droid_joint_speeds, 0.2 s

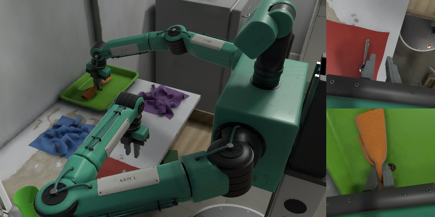R joints 87 20 -113 36 -75 63 -74, 849 -304 769, 20 -1 -98, -98 1 -20, 10. L joints 83 39 -85 128 86 -94 -1, 422 116 872, 0 0 -100, -100 0 0, 22. Torso joints 537. Base. Camera 14 796 1692, 31 -72 -62, -91 -40 1

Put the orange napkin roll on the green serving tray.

[0.01, 0.01, 0.00, 0.02, 0.00, 0.01, 0.01, 0.64, 0.00, 0.00, 0.00, 0.00, 0.00, 0.00, 0.00, 0.80, 0.000, 0.000, 0.000, 0.00]
